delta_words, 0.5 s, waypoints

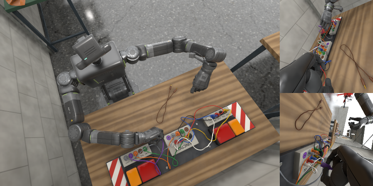R 98 797 -31, 66 56 -49, 60 0 80, 1, tips 19 36 105, 19 57 107, 6 45 63, -11 43 55, -22 42 51. L 296 740 278, 0 100 0, 37 0 93, 15, tips 17 -25 106, 17 -68 108, 6 -43 75, -10 -40 66, -21 -39 60. Base. Camera 1781, -3 95 31, 100 4 0

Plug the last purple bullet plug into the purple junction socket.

R right 70 down 53 away 3 tipnear 7 ccw 3 tipright 11 close 1t503523484i506477481m500499500r500500500l501499501 L right 0 open 1t500499500i500500500m500500500r500500500l500501500 B500500500
